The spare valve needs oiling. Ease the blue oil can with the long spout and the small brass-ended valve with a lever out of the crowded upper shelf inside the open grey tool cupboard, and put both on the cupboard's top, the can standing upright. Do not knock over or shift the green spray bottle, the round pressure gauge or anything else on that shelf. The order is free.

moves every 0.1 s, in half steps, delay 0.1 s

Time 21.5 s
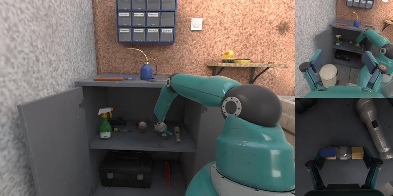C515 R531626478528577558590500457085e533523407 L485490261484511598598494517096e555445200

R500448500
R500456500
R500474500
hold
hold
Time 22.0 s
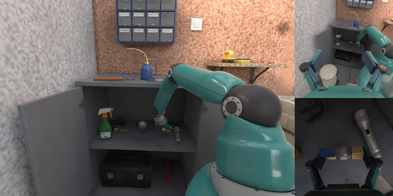C515 R530616478528577558590500457085e534513407 L485490261484511598598494517096e555445200

R502496500
hold
R497490486
R490480461502502498500
R483466437504502498500
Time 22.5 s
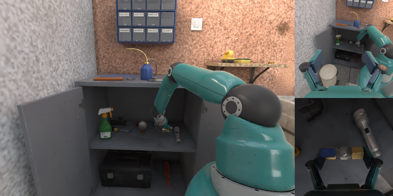C515 R530615475528576558590500457085e534512406 L485490261484511598598494517096e555445200

R478454419506502498500
R478444411504502496500
R480438409
R482434411502500498500
R486428413
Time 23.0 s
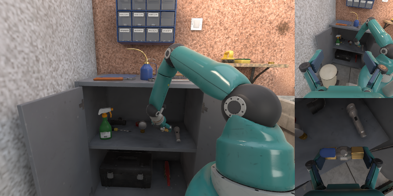C515 R525601453530573561590500456085e529494400 L485490261484511598598494517096e555445200

R490422417
R496418422500498500500
R501412428500496500500
R507406436500494498500
R512400447498492498500
